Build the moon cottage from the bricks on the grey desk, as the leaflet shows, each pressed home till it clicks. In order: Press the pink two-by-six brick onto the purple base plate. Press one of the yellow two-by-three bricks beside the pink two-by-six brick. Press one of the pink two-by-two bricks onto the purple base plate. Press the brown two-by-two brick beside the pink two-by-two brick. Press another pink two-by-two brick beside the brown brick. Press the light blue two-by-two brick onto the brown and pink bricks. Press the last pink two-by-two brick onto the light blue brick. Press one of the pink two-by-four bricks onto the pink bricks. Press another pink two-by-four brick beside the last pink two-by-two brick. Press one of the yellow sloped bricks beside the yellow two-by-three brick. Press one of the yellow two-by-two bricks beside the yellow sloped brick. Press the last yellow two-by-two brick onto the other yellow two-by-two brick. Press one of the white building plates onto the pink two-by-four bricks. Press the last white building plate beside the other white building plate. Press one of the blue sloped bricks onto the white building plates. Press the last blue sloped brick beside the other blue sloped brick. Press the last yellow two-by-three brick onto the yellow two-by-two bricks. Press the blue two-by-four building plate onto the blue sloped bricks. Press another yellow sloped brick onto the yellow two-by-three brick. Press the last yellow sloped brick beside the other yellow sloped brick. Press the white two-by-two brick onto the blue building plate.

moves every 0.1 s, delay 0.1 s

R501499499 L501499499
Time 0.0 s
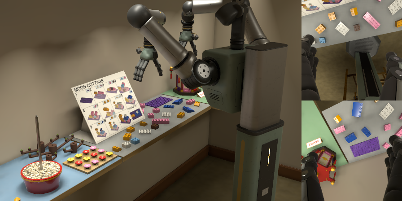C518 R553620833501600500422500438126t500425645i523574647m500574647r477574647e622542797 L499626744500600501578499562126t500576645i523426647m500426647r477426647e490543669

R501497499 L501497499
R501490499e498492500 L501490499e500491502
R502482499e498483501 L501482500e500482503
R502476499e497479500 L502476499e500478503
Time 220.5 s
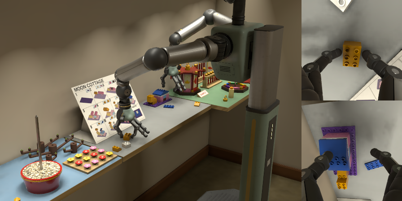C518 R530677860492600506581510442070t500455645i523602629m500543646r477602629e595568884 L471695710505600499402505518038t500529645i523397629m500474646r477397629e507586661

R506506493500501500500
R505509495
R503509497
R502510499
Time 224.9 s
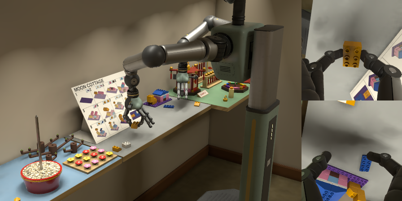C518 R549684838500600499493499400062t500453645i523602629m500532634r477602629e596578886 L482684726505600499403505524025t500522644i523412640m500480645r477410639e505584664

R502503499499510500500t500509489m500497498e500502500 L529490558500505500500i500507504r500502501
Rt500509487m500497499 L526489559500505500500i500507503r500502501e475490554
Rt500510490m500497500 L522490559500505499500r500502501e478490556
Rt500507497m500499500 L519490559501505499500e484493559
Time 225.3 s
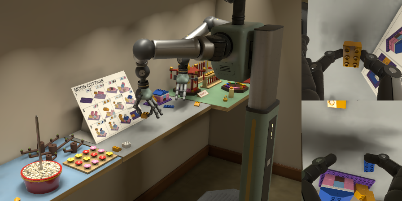C518 R549685838500600498480498402045t500465632i523602629m500528630r477602629e596580886 L493680752505600498405505532025t500522644i523420644m500480645r477414642e495581683

Rt500502503i500498502m500491497r500498502 L517491561500505500500e488487565
Rt500495503i500500499m500499500r500501500 L514489562500505500500r500503501e493484566
Rt500498499 L510490561500505500500e499488564
Rt500502497 L508491561501506500500
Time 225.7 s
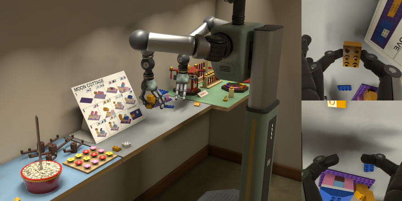C518 R549685838500600498480498402039t500467632i523601630m500523629r477603629e596580886 L500676779505600498408506539025t500522644i523422645m500480645r477418643e489575711

Ri500502498m500502501 L506491563501506501500r500504501
L504491563501505501500
Rt500503499 L502491562500505500500
Rt500502500 L500491562500505500500
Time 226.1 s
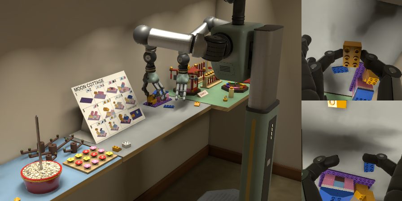C518 R550685838500600498480498402039t500470629i523599632m500526631r477602630e596580886 L501672807505600497412506546025t500522644i523422645m500480645r477422645e492574738

L498493561501505501500
Ri500504496 L496496556501505501500
L496502545501505501500
L497508533501505501500
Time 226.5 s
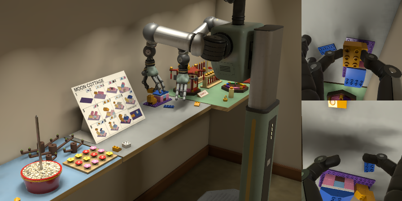C518 R550686838500600498480498402037t500471629i523599632m500526631r477602630e596580886 L500670832505600497416506553025t500522644i523422645m500480645r477422645e503574763

L498511518501504500500
L499509506501503500500
L499505499
hold
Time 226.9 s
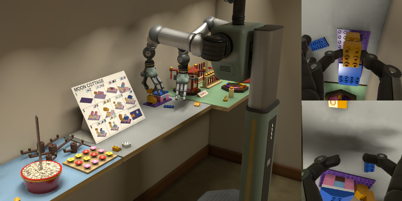C518 R550686838500600498480498402037t500471629i523599632m500526631r477602630e596580886 L500675840505600497419506558025t500522644i523422645m500480645r477422645e511578773

hold
hold
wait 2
L500499498
R500499498 L500499496
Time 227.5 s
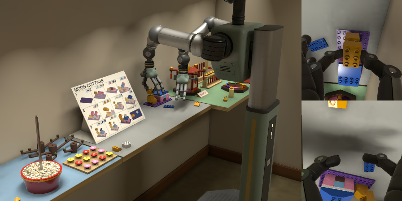C518 R550686838500600498480498402037t500471629i523599632m500526631r477602630e596580886 L499675840505600497419506558025t500522644i523422645m500480645r477422645e511578773

hold
hold
hold
L502504499
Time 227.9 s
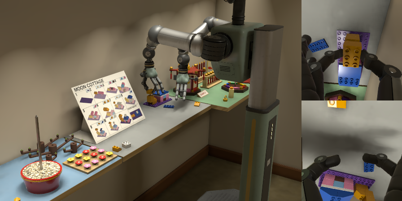C518 R549685838500600498480498402037t500471629i523599632m500526631r477602630e596580886 L499675839505600497419505558025t500522644i523422645m500480645r477422645e510578772

L503508499501501500500
L502508499
L501505499
L501505499
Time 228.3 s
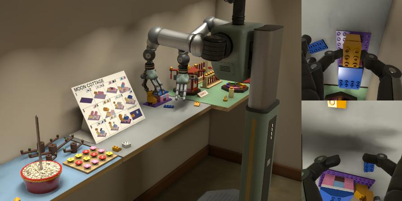C518 R549685838500600498480498402037t500471629i523599632m500526631r477602630e596580886 L500678839505600498419505559025t500522644i523422645m500480645r477422645e510580773

L501506498
L501508498
L501509498
L501508498
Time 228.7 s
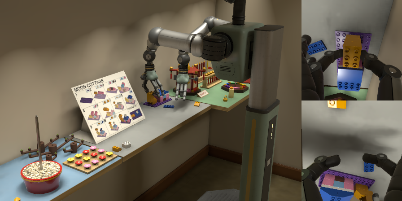C518 R550685838500600498480498402037t500471629i523599632m500526631r477602630e596580886 L500679839504600498419505558025t500522644i523422645m500480645r477422645e510581773

L501507498
L501505498
L501502498
hold
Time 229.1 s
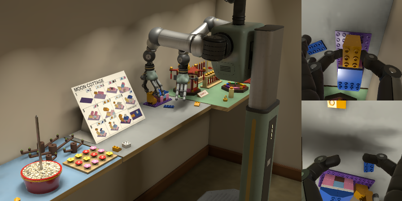C518 R550686838500600498480498402037t500471629i523599632m500526631r477602630e596580886 L500679839504600498419505559025t500522644i523422645m500480645r477422645e510581773

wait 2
L501501498t500483494m500526490
L501500498t500499500m500501500
L501499498t500501500m500500501
Lm500499500
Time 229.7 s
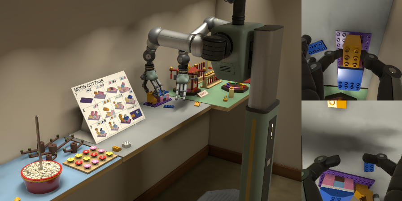C518 R550685838500600498480498402037t500471629i523599632m500526631r477602630e596580886 L500679839505600498419505559026t500522644i523422645m500479646r477422645e510581773

L501498498t500500499
L501495498t500500499i500498499m500499499r500498499
L501491499t500503500i500497499m500497500r500497499
L501486497
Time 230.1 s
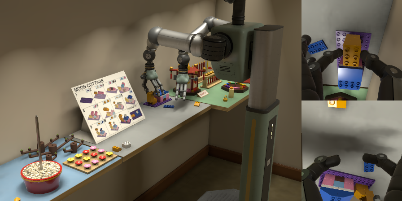C518 R549685838500600498480498402037t500471629i523599632m500526631r477602630e596580886 L500678839505600498419505559031t500524644i523422644m500476646r477422644e510580772

L501482489t500503500i500498499m500498500e494485491
R500499499 L500480478i500489494r500489494
R499497498 L500487461500499499500t500502501i500486492m500499500r500484490
R495496496 L501495447i500486492r500484490
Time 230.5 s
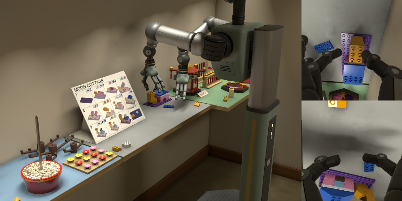C518 R550685838500600498480498402037t500471629i523599632m500526631r477602630e596580886 L500670833504600498419505559036t500527644i523415641m500474646r477415641e506574767

R486497493 L500500439i500488491r500487491
R478500490 L499503437499499500500i500491493m500499500
R470502487 L499504437r500495496
R465504486501500501500 L498505438i500496497e486499446
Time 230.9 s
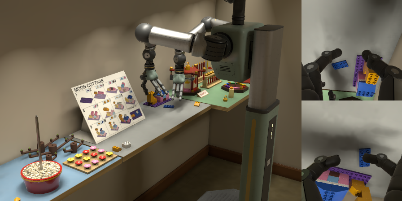C518 R542685835500600498480498402037t500471629i523599632m500526631r477602630e591580883 L500671807504600498418505557037t500528645i523400631m500474646r477400631e494572743

R469505487 L497505438r500498498e490499445
R477506490 L495504438e494501445
R487506494 L494504439499499499500e498502445
R495506498 L493504440i500499499
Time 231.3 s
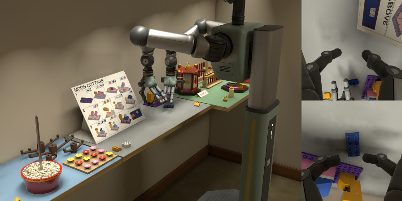C518 R529688830500600498480498402037t500471629i523599632m500526631r477602630e581582875 L497673779504600498418505557038t500528645i523398630m500473646r477398629e489572718

R499503500 L491504441
L490504441t500501500
R501500500 L488504440
L487504440500499500500
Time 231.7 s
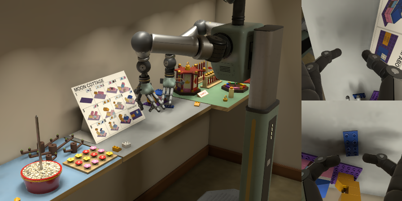C518 R528689830499600498480498402037t500471629i523599632m500526631r477602630e580583873 L493675753505600498418505557038t500529645i523399630m500473646r477398629e492574692

L485505440e523509448
L483505442
L481504444
L480505444
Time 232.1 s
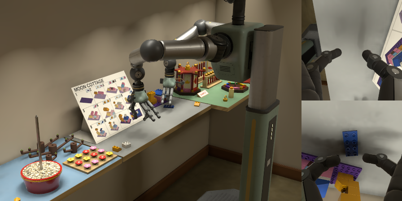C518 R528689829499600499480498402037t500471629i523599632m500526631r477602630e580583873 L486678727505600498417505556038t500529645i523399630m500473646r477398629e503579667

L478505444499499501500
L477505444
L475504445
L474504447
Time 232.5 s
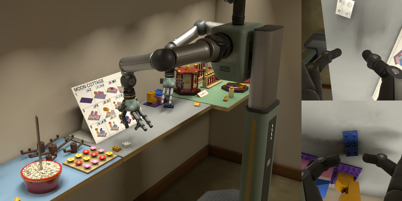C518 R528689829499600498480498402037t500471629i523599632m500526631r477602630e580583874 L475681701505600498417505555039t500529645i523399630m500473646r477398629e515585652

L473505451499499500500
L472505454i500498498
L476506462
L483507471
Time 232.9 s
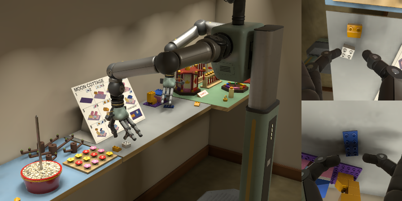C518 R528689830499600498480498402037t500471629i523599632m500526631r477602630e580583874 L464683680506600498416506554039t500529645i523399630m500473646r477398629e519587649

L490507482499500501500
L495505492
L499502497
L501500500
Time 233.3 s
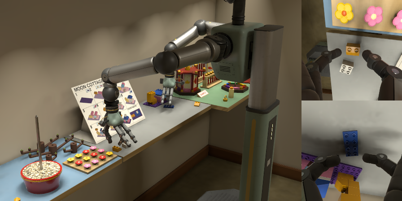C518 R528689829499600498480498402037t500471629i523599632m500526631r477602630e580583874 L459687673505600497416506554039t500529645i523399631m500473646r477398629e518587650

hold
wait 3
L502498501
R502499501 L502498502
hold
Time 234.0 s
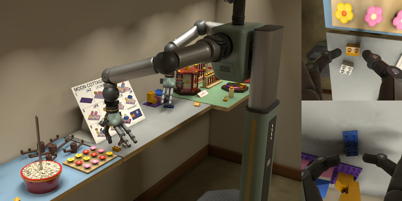C518 R528689830499600498480498402037t500471629i523599632m500526631r477602630e580583874 L459687673505600497416506554039t500529645i523399631m500473646r477398629e518587650

hold
L501499501
hold
R502503500
R502512499
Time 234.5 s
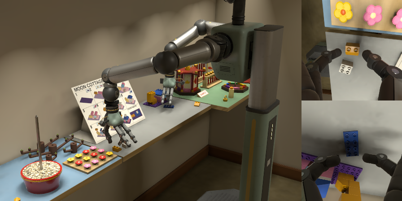C518 R529689830499600498480498402037t500471629i523599632m500526631r477602630e580583874 L459687674505600497416506554039t500529645i523399631m500473646r477398629e518587650

R502519499
R501522500
R501521500
R501516500
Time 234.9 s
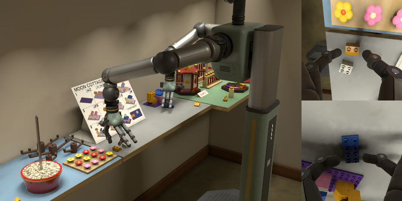C518 R529696829500600499480498402037t500471629i523599632m500526631r477602630e579588873 L459687674505600497416506554039t500529645i523399631m500473646r477398629e518587650

R502510500
R502504500
hold
Ri500506495
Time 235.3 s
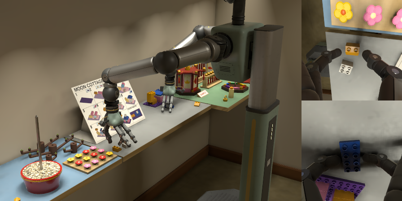C518 R529701829499600498480498402037t500471629i523599632m500526631r477602630e579592872 L459687674505600497416506554039t500529645i523399631m500473646r477398629e518587650

Rt500501500i500506494
Rt500503500i500503497m500497500
R501498500t500506500m500494500
Rt500509500m500490500
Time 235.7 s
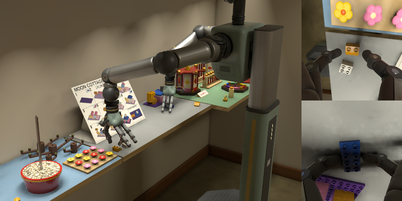C518 R529701829499600499480498402035t500472629i523600631m500525631r477602630e579592872 L459687674505600497416506554039t500529645i523399631m500473646r477398629e518587650

R500498500t500510500m500495500r500501499
R501498501t500503500m500499500
Rt500499499i500503497m500496498r500500499
R501500500t500498498i500501499m500493497r500498502
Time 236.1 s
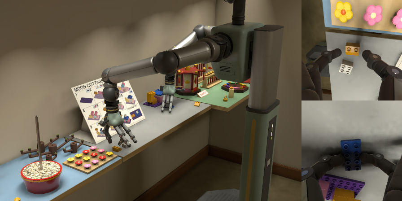C518 R529701829499600498480498402026t500478630i523599633m500521631r477601630e579591872 L459687674505600497416506554039t500529645i523399631m500473646r477398629e518587650

Rt500500498i500499500m500492497r500497502
R501497500t500502499i500499500r500498502
R502493500t500504499r500498501e497493498
R501486501499501500500t500506498i500501500m500494498r500495504
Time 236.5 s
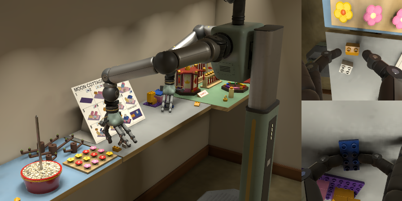C518 R529700829499600498480498402025t500475629i523594636m500518630r477598633e579591872 L459687674505600497416506554039t500529645i523399631m500473646r477398629e518587650

R500477503498504500500i500501499m500493497
R498469510498506500500t500507497i500500499m500491496r500493505
R494464520497508501500i500498502m500490496r500495503
R490463530496510501500t500508497i500494504m500489495r500496503
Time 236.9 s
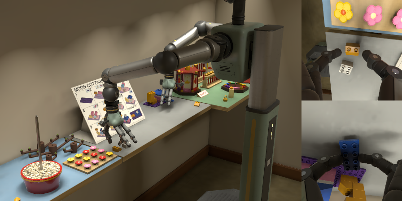C518 R527689832499600496474496404025t500476629i523593636m500519631r477592638e581585875 L459687674505600497416506554039t500529645i523399631m500473646r477398629e518587650

R486466539496511501500i500493504m500488495r500495503
R485471543497511501500t500509496i500494504r500494503
R485477543497511501500i500494504m500487494r500497502
R486486539496510502500i500493504r500496502
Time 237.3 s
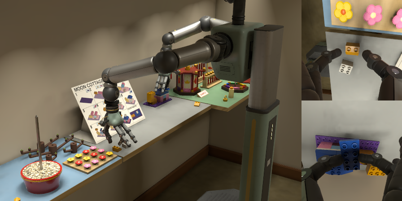C518 R520675852496599490456490411025t500476629i523587641m500519631r477585642e589578881 L459687674505600497416506554039t500529645i523399631m500473646r477398629e518587650

R490501530497510502500t500508496i500496502r500496502e505502504
R494512519498510502500r500497501
R498512509498508502500i500499500r500497501
R501509503498506502500i500498501r500497501
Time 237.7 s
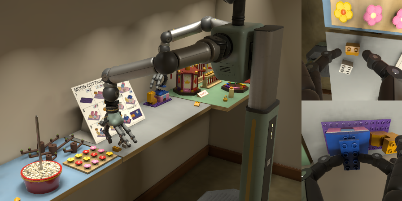C518 R516677861492599487445485418025t500476629i523582643m500519631r477582643e591579883 L459687674505600497416506554039t500529645i523399631m500473646r477398629e518588650

Ri500497501r500496502
hold
R501499500i500497501
hold
R501501499501500500500 L502501501
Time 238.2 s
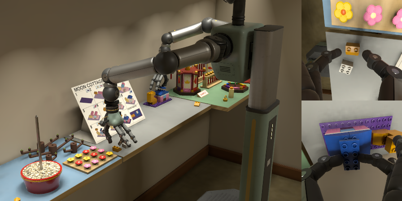C518 R516679861491599486442483420025t500476629i523579645m500519631r477578645e592581884 L459687674505600497416506554039t500529645i523399631m500473646r477398629e518588650

R501503497501500499500 L503506503500499501500
R501505496502500499500 L503511503
R501505498 L502513502
R502505500500500500500 L502512501
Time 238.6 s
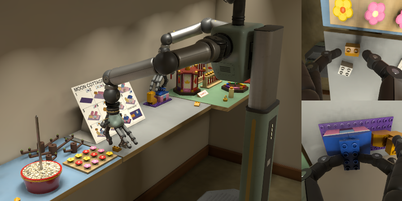C518 R516680860492599488442485420025t500476629i523578645m500519631r477578645e591582883 L460690674504600497416505554039t500529645i523399631m500473646r477398629e518588650

R502504501 L502509500
L502505500
R502503500
hold
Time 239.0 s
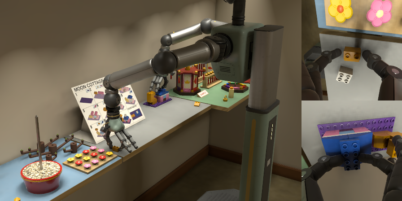C518 R516682860492599488442485420025t500477629i523578645m500519632r477578645e591583883 L460695675504600497416505554039t500529645i523399631m500473646r477398629e516588651

L500499500
hold
hold
R502500500
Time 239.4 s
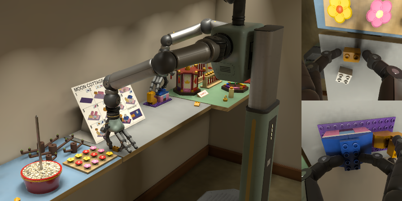C518 R516682860492599488442485420025t500477628i523578645m500520632r477578645e590583883 L460695675504600497416505554039t500529645i523399631m500473646r477398629e516588651

R502498500
R502496501496500503500
R503494501493500505500
R503496501495500504500
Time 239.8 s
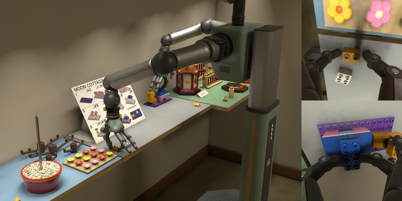C518 R516681860489598485442481420025t500477629i523578645m500519632r477578645e594583885 L460695674504600497416505554039t500529645i523399631m500473646r477398629e516588651

R502498500
R501499500 L501499500
Rt500507497m500486492
hold
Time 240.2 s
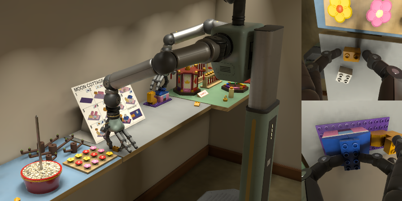C518 R516680860487597482443477421025t500477629i523578645m500519632r477578645e595584886 L460695675504600497416505554039t500529645i523399631m500473646r477398629e516588651

R502502500500500499500
R502504500501500498500
R501504500
R501503500
